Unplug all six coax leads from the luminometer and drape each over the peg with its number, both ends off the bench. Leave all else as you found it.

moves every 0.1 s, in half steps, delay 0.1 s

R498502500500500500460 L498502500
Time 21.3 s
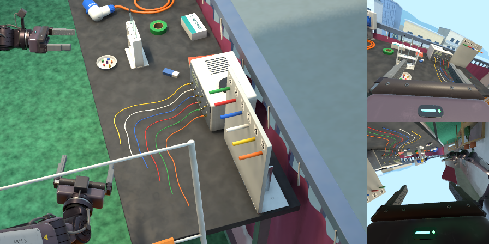C548 R430781478504507600401484505110e392711374 L402792611600507504506471404110e290725582

R490500490496504498460
R480496474488510494460
R470492456480514490460
R463488446478518488460
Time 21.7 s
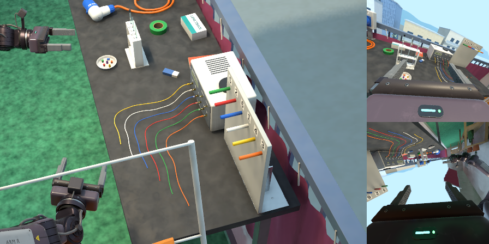C548 R427780473511516598401489513077e392702370 L402792611600507504506471404110e290725582

R465484442478518488460
R469480440480518490460
R475478438484516492468 L500502500
R483474436488512492500
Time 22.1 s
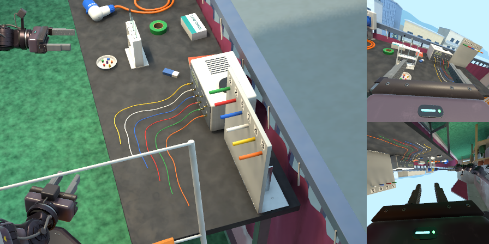C548 R420775459525530592404500527020e398682369 L402792611600507504506471404110e290725582

R495472436496506496500
R509470438506498500500
R523468444512492506500
R537468452518486510500
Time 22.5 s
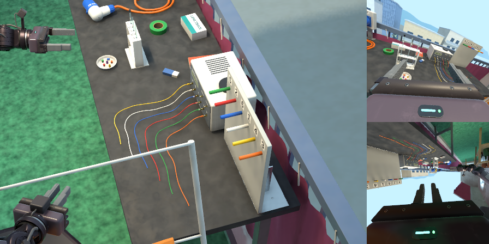C548 R422768446525528592404499527017e404672372 L402792611600507504506471404110e290725582

R546468460520480514500
R548466465520478516500
R548464467518478518500
R546464468514480518500
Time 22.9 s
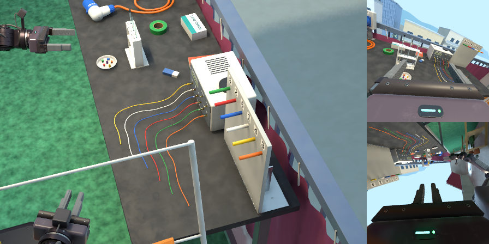C548 R433760437507516598402484510017e403673371 L402792611600507504506471404110e290725582

R544460468508480518500
R540458466502480520500
R534456464496484518500
R528452462490486516500
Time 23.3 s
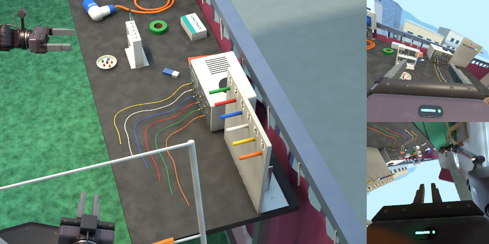C548 R442750429491514599405470495017e401674370 L402792611600507504506471404110e290725582

R522450460484486516500
R516450458480490514500
R510450458478492512500
R504450456474494510500
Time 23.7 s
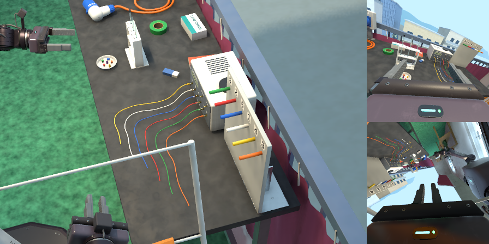C548 R447738420480527594409458493017e401665371 L402792611600507504506471404110e290725582

R500448456470496510500
R496446460468496508500
R492446460468496506500
R492446460468498506500
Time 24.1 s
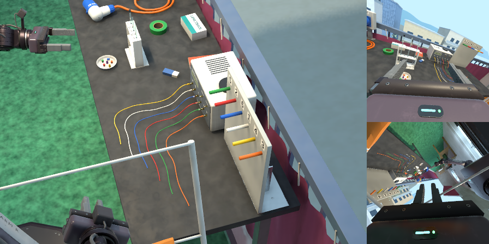C548 R446726410475547585412452502017e400648377 L402792611600507504506471404110e290725582

R492444464470500506500
R492442466472502504500
R496438474476504506500
R502434486484504508500
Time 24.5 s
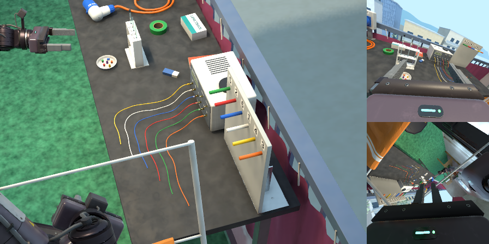C548 R445713402474563573415449514017e395634384 L402792611600507504506471404110e290725582

R510440502498504508500
R518452516512506508500
R516472516514504506500
R506490508
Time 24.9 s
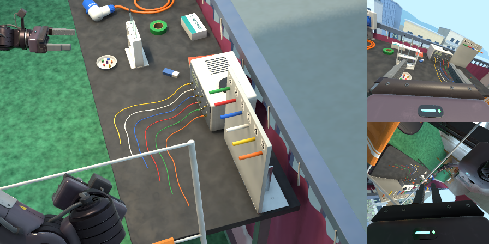C548 R449702404473559576418444515017e386640378 L402792611600507504506471404110e290725582

R500500504
hold
hold
hold
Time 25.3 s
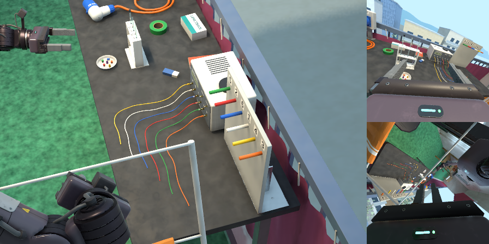C548 R449702404473559576419444515017e386640377 L402792611600507504506471404110e290725582

hold
R494502500
hold
R494502502
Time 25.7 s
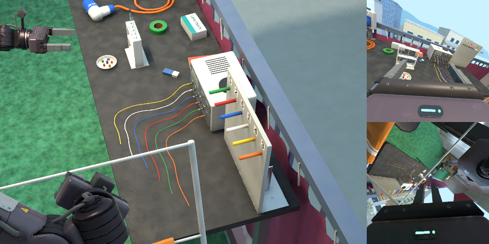C548 R449702404473559576419444514017e386640377 L402792611600507504506471404110e290725582

hold
hold
hold
B504505505
B511515515
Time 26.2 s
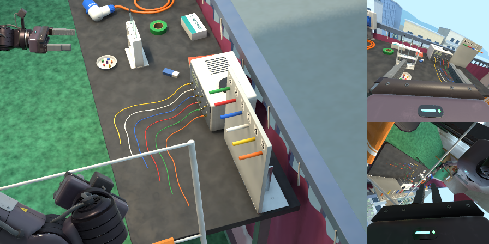C548 R449702405473559576419444514017e387640379 L402792611600507505507471404110e290725582

B519527526
B525537535
B530544541
R502500514 B532548545
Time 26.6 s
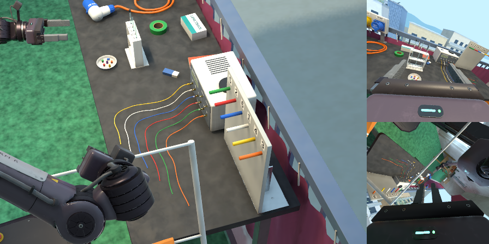C548 R460702429467558574418444507017e403639402 L395792631599507513515472405110e286726594

B532549546
B531547544
B528541539
B522533531
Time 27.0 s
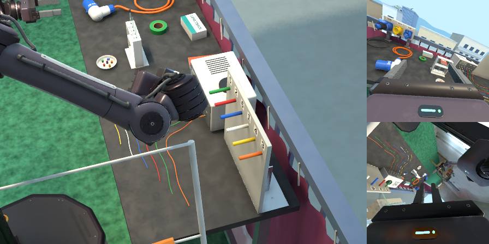C548 R473702473456559568418444496017e420640435 L381793663596508527528471408110e277725610

B515523522
B508511512
hold
hold
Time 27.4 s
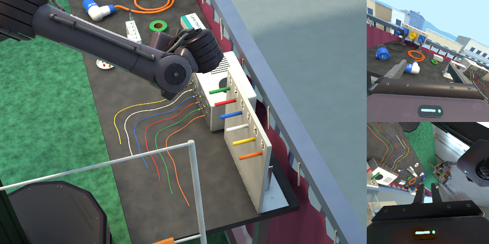C548 R476701491453559565418444491017e424640446 L373793676594507532533471410110e274725615

hold
hold
hold
hold
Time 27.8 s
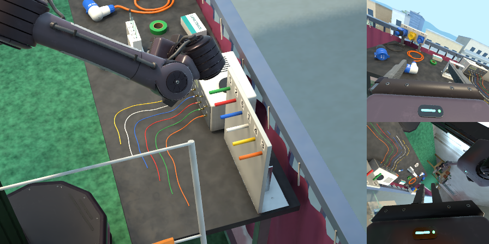C548 R477702488453558566418444491017e424640446 L374792673594507532533472410110e275725615

hold
hold
hold
R498506498500502502500
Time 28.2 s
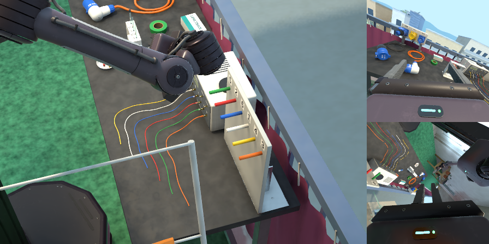C548 R477702489453559566418444491017e424640446 L374792675594507532533471410110e275725615

R502520514502516510500
R504538532504532520500
R511558552506550532500
R519570566506566542500
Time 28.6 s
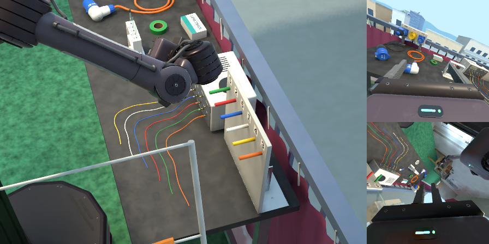C548 R478708494459552575424435504017e426642445 L374792674594507532533471410110e275725615

R523576570504574546500
R525580568505578548500
R525582568505578550500
R525584568505578550500
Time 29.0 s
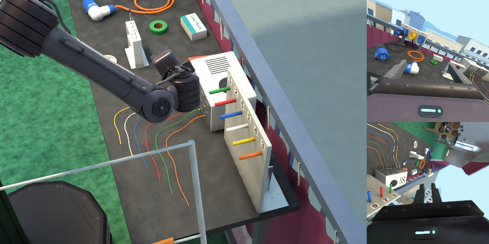C548 R484725509490539592464413533017e427647443 L374792674594507532533471410110e275725615

R525586566505578550500
R525586562507578548500
R525586558509580548500
R523588558511580548500
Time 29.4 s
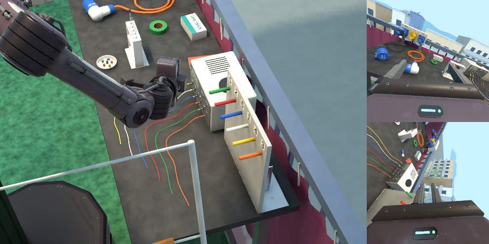C548 R490744524529538588521408533017e431658440 L374792674594507532533471410110e275725615

R521588556512578546500
R519588554512580544500
R517586552514580544500
R513586550516580544500
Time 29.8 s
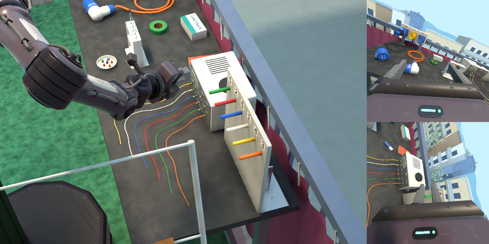C548 R494763536561547564562422498017e438682441 L374792674594507532533471410110e275725615

R509586548518580544500
R504584546518580544500
R500584546518578544500
R498582546518578544500
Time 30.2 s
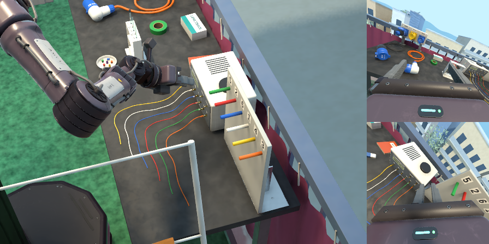C548 R496783547571563530568449447017e443711453 L374792674594507532533471410110e275725615

R496578542518574544500e463638588
R492574536518570544500e439636597
R488562524514556538500e441604589
R488544518512540528500
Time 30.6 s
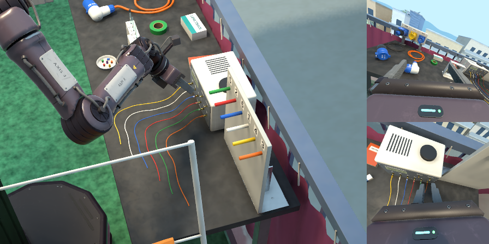C548 R496799556556583505540478411017e433738473 L374793675594508532533471410110e275725615

R490526510508524518500
R494514504504512510500
R498506502
hold
